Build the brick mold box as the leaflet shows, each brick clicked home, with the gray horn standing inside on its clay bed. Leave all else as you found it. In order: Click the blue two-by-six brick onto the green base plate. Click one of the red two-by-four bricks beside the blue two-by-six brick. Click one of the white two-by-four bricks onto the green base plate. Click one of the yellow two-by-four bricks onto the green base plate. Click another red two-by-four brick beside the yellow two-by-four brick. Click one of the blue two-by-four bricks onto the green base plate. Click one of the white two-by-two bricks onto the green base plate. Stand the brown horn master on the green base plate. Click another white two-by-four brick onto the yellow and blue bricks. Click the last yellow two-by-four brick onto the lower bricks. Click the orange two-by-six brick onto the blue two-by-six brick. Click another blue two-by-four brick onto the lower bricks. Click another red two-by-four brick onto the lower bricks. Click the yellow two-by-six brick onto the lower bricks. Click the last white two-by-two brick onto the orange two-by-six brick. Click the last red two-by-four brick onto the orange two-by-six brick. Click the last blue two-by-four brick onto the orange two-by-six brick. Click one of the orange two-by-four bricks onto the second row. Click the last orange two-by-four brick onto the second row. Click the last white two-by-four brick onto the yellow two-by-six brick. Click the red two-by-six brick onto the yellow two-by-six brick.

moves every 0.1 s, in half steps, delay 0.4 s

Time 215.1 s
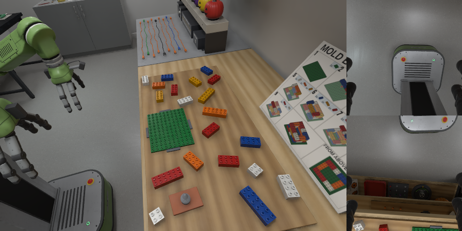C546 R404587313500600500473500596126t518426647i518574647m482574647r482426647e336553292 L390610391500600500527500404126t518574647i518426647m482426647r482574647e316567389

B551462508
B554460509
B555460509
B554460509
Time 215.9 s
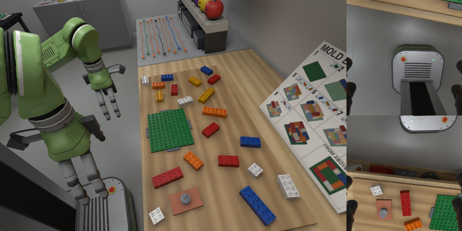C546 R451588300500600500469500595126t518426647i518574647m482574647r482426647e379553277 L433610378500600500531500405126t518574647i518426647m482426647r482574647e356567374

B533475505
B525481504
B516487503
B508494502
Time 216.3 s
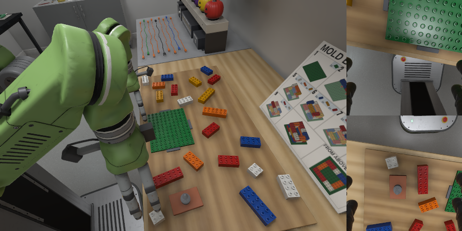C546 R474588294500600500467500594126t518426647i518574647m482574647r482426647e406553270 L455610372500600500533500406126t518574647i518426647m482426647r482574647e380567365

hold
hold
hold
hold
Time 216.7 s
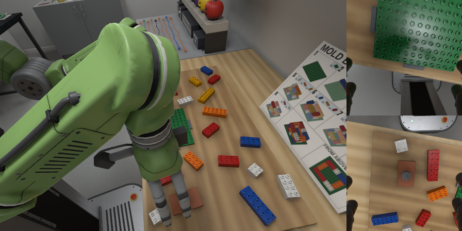C546 R488588291499600500466500594126t518426647i518574647m482574647r482426647e419553265 L468610368500600500534500406126t518574647i518426647m482426647r482574647e392567361

hold
hold
hold
hold
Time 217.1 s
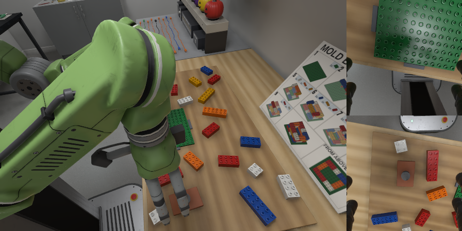C546 R487588291500600500466500594126t518426647i518574647m482574647r482426647e420553265 L466610369500600500534500406126t518574647i518426647m482426647r482574647e393567361

hold
R507502504500490500500t500504500i500496500m500496500r500504500 L503496512500492500500t500495500i500505500m500505500r500495500
R523506509500478500500t500510500i500490500m500490500r500510500 L512492530500482500500t500490500i500510500m500510500r500490500
R548514517500458500500t500512500i500488500m500488500r500512500 L523492558500464500500t500488500i500512500m500512500r500488500
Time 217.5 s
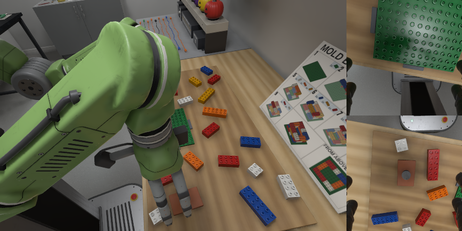C546 R488588291500600500466500594126t518426647i518574647m482574647r482426647e420553266 L467610369500600500534500406126t518574647i518426647m482426647r482574647e393567361

R569520522500440500500t500510500i500489500m500489500r500511500e564514525 L533492583500448500500t500490500i500511500m500511500r500489500e522498505
R587520526500426500500t500507500i500489500m500489500r500511500e543510516 L542492601500436500500t500493500i500511500m500511500r500489500e562500524
R594520522501418498500t500505500i500489500m500489500r500511500e581504529 L546492610500430500500t500495500i500511500m500511500r500489500e544502518
R598520506501414498500t500505500i500489500m500489500r500511500 L545490616502426500500t500495500i500511500m500511500r500489500
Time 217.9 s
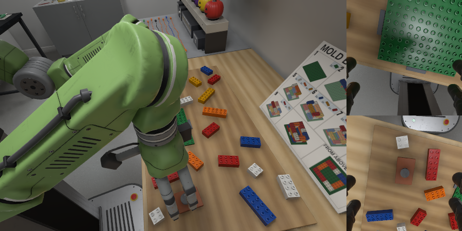C546 R490589292500600500455500590118t518433647i518567647m482567647r482433647e423553266 L469609373500600500543500410118t518567647i518433647m482433647r482567647e395567361

R600518488501412498500t500506500i500489500m500489500r500511500 L543490615502426501500t500494500i500511500m500511500r500489500
R598520478501412498500t500507500i500489500m500489500r500511500 L541488607502432500500t500493500i500511500m500511500r500489500
R596520478501416496500t500508500i500489500m500489500r500511500 L535488592502440500500t500492500i500511500m500511500r500489500
R590518480501422496500t500509500i500489500m500489500r500511500 L529490573502452500500t500491500i500512500m500512500r500488500
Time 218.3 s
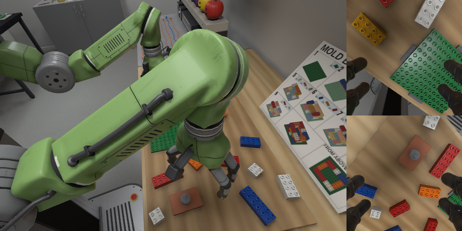C546 R509594297499600500415499553095t518443647i518553647m482553647r482447647e438554272 L478608394501600499580499439095t518557647i518447647m482447647r482553647e407566366

R581518484501428496500t500509500i500495500m500495500r500505500 L520492555502464500500t500491500i500505500m500505500r500495500
R563520488501442496500t500509500i500495500m500495500r500505500 L512496532502478500500t500491500i500505500m500505500r500495500
R548520492501456496500t500509500i500496500m500496500r500504500 L504496517502488500500t500491500i500503500m500503500r500497500
R527520493501474498500t500502499i500494499m500494499r500506499 Lt500498499i500506499m500506499r500494499
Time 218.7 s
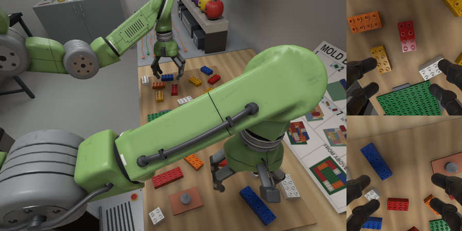C546 R530598293499600500400499493074t518451647i518541647m482541647r482459647e455552275 L486606416499600499599500483073t518549647i518459647m482459647r482541647e421563377

R514518497501486498500t500514497i500476494m500476494r500524494 L498498500501498498500t500486497i500524494m500524494r500476494
R503512497t500504500i500499500m500499500r500501500 Lt500496500i500501500m500501500r500499500
R500504498500498498500t500511499i500490498m500490498r500510498 Lt500489499i500510498m500510498r500490498
Rt500497501i500512502m500512502r500489502 Lt500503501i500488502m500488502r500512502
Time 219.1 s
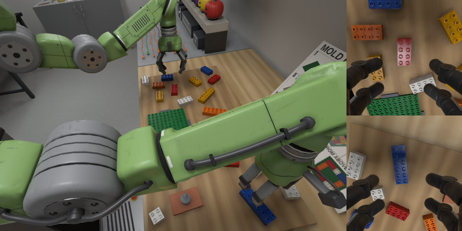C546 R543603291499600500410499456056t518462647i518535647m482535647r482465647e467549276 L489605423499600499600501498056t518538647i518465647m482465647r482535647e426562382

Ri500508501m500508501r500492501 Li500492501m500492501r500508501
hold
hold
hold
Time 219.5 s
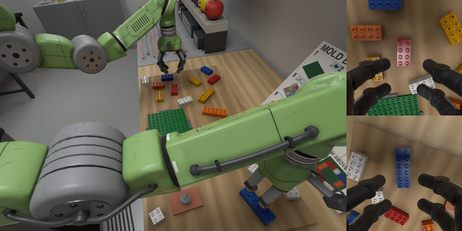C546 R544605291500600500412500452037t518471646i518524645m482524645r482476645e469550276 L489605423500600500600500498037t518529646i518476645m482476645r482524645e426562382

R498496499 L495496497
hold
L498498499
hold
hold
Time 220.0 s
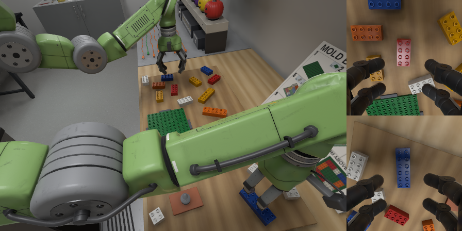C546 R544605291500600500412500452050t518467646i518533646m482533646r482467646e469550276 L489605423500600500600500498050t518533646i518467646m482467646r482533646e426562382

R498504499 L498502499
R498516499 L498514499e505528503
R498532499e500530500 L498532499e505546503
R498546500e502544501 L500546500e505554503
R500552500e502550501 L500552500e504552501
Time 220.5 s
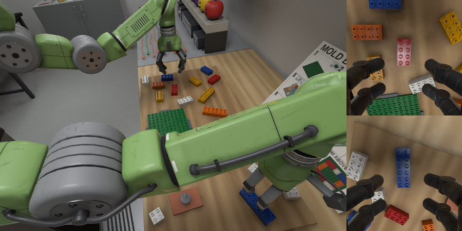C546 R544605291500600500412500452050t518467646i518533646m482533646r482467646e469550276 L489605423500600500600500498050t518533646i518467646m482467646r482533646e426562382

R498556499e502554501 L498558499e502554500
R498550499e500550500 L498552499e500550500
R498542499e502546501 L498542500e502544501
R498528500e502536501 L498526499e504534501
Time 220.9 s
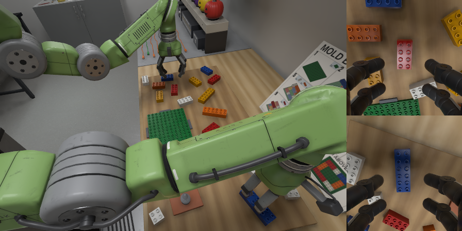C546 R544610291500600500412500452050t518467646i518533646m482533646r482467646e468556276 L489610423500600500600500498050t518533646i518467646m482467646r482533646e426570382

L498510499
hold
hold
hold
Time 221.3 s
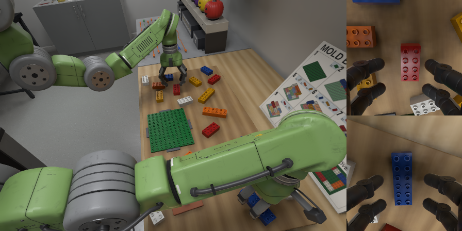C546 R544623291500600500412500452050t518467646i518533646m482533646r482467646e468567276 L489623423500600500600500498050t518533646i518467646m482467646r482533646e426581382

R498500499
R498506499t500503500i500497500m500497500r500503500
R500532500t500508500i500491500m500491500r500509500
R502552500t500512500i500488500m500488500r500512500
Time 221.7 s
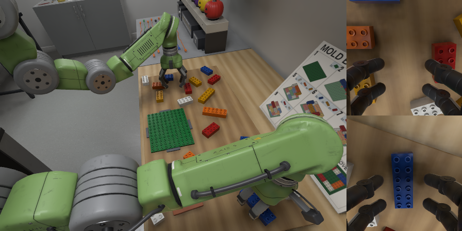C546 R544624291500600500412500452050t518467646i518533646m482533646r482467646e469569276 L489624423500600500600500498050t518533646i518467646m482467646r482533646e426583382

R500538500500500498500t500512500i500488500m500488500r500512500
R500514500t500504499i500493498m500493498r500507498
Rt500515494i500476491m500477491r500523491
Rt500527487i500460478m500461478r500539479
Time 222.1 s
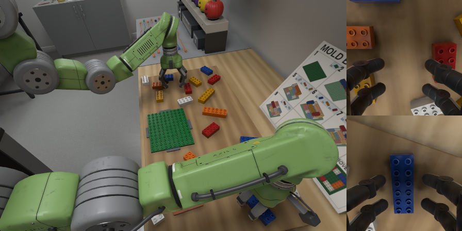C546 R544629291499600500412500452041t518472646i518528647m482528647r482472647e469570276 L489624423500600500600500498050t518533646i518467646m482467646r482533646e426583382

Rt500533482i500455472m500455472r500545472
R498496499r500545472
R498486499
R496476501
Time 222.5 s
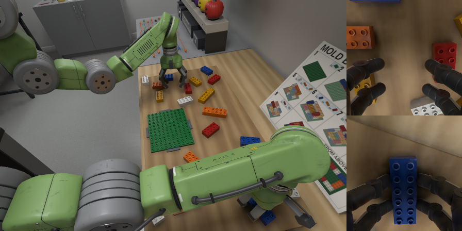C546 R545632291500600500412500452027t518478646i518521646m482521646r482478646e469572276 L489624423500600500600500498050t518533646i518467646m482467646r482533646e426583382

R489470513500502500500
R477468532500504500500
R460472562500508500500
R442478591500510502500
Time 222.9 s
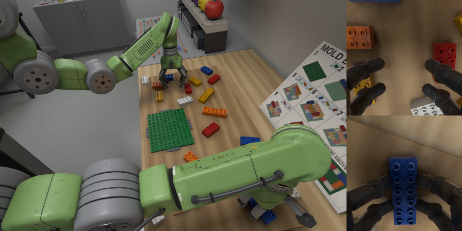C546 R545630291501600500412500452025t518480645i518520645m482520645r482480645e468572276 L489624423500600500600500498050t518533646i518467646m482467646r482533646e426583382

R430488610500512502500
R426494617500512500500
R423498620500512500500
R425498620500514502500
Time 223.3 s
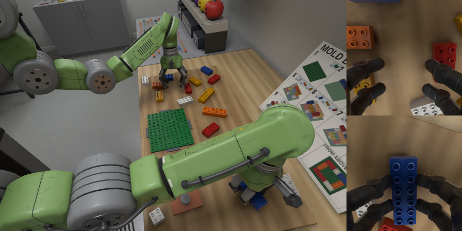C546 R539625301501600500410501456024t518480645i518520645m482520645r482480645e465571278 L489624423500600500600500498050t518533646i518467646m482467646r482533646e426583382

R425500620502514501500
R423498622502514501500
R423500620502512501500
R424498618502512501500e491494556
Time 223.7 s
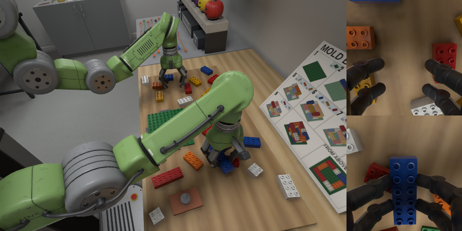C546 R523623326501600499407501464024t518480645i518520645m482520645r482480645e458573286 L489624423500600500600500498050t518533646i518467646m482467646r482533646e426583382

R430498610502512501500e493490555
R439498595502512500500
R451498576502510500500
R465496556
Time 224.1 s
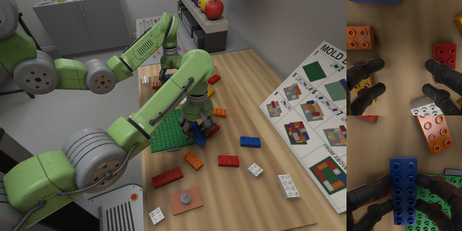C546 R507624352500600499404500473024t518480645i518520645m482520645r482480645e455574295 L489624423500600500600500498050t518533646i518467646m482467646r482533646e426583382

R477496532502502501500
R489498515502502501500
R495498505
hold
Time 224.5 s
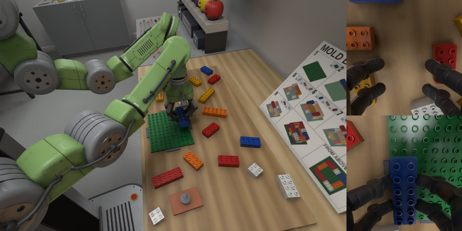C546 R495623371501600499402500481024t518480645i518520645m482520645r482480645e453572307 L489624423500600500600500498050t518533646i518467646m482467646r482533646e426583382

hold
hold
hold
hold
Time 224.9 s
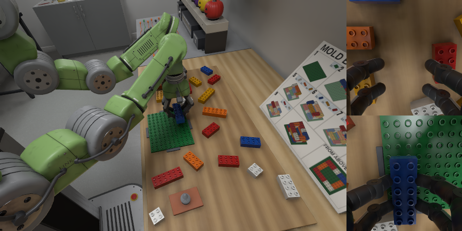C546 R493623375500600499402500482024t518480645i518520645m482520645r482480645e453572310 L489624423500600500600500498050t518533646i518467646m482467646r482533646e426583382

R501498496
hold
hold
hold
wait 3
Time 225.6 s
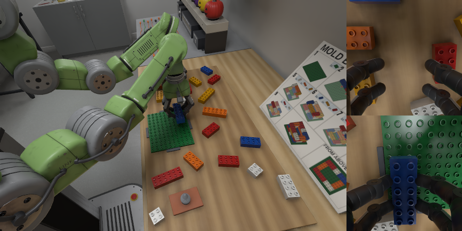C546 R494623374500600500402500482024t518480645i518520645m482520645r482480645e453572310 L489624423500600500600500498050t518533646i518467646m482467646r482533646e426583382

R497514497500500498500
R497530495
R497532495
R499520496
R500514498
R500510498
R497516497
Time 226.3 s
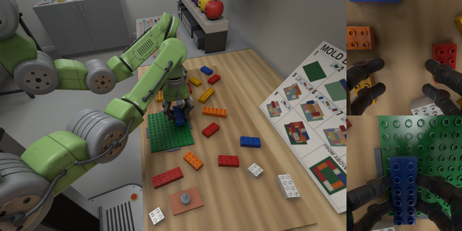C546 R493626374501600499402500482024t518480645i518520645m482520645r482480645e453573309 L489624423500600500600500498050t518533646i518467646m482467646r482533646e426583382

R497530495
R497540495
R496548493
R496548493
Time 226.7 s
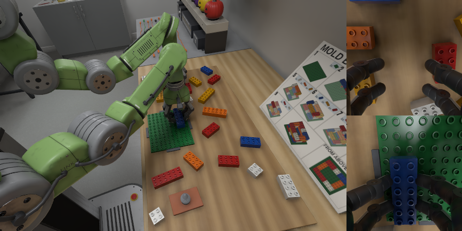C546 R493630374501600499402500482024t518480645i518520645m482520645r482480645e452575309 L489624423500600500600500498050t518533646i518467646m482467646r482533646e426583382

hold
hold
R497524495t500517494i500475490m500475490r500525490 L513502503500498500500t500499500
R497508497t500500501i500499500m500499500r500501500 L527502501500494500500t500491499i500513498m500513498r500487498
